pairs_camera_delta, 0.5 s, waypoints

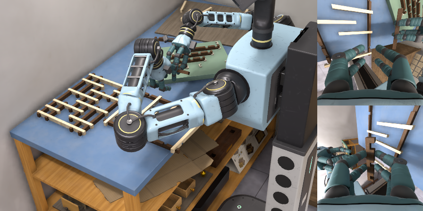R 56 -143 1755, -36 91 -23, 32 35 88, 14, tips 19 -13 130, 19 16 131, -19 17 131, -19 -13 130. L 29 -86 1639, 30 43 86, 47 -85 26, 23, tips 19 19 131, 19 -20 131, -19 -19 131, -19 19 131. Base. Camera 1911, -6 -80 -60

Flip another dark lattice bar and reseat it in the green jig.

R: position x=-16 y=+14 z=-17 rotation rx=-6.2 ry=+2.0 rz=+6.7 grip=-14 thumb thumb_x=+0 thumb_y=+10 thumb_z=-4 index index_x=+0 index_y=-19 index_z=-9 middle middle_x=+0 middle_y=-20 middle_z=-8 ring ring_x=+0 ring_y=+16 ring_z=-7 | L: position x=+40 y=-27 z=+29 rotation rx=+11.7 ry=+5.9 rz=-8.2 grip=+1 thumb thumb_x=+0 thumb_y=+0 thumb_z=+0 index index_x=+0 index_y=+0 index_z=+0 middle middle_x=+0 middle_y=+0 middle_z=+0 ring ring_x=+0 ring_y=+0 ring_z=+0 | base forward=+0 left=+0 turn_left=+0.0
